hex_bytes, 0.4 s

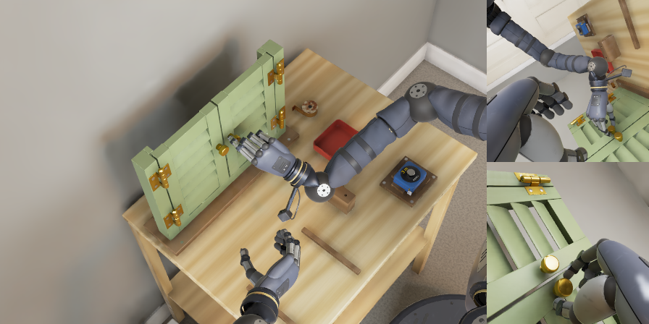R -103 1269 866, -74 0 68, -34 -86 -37, 16, tips 14 26 124, 16 70 125, 6 45 69, -10 42 62, -22 41 55. L -45 1171 544, -39 29 88, -92 -22 -34, 55, tips 15 -11 124, 21 -82 125, 4 -82 125, -13 -83 121, -28 -84 109. Base. Camera 1481, -6 84 54, 100 7 0

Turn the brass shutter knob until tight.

800800800800800800FB679788E7F68787817F48008008008008008008008008008008008008008008006C1800800800800800800800800800800800800800800800800800800
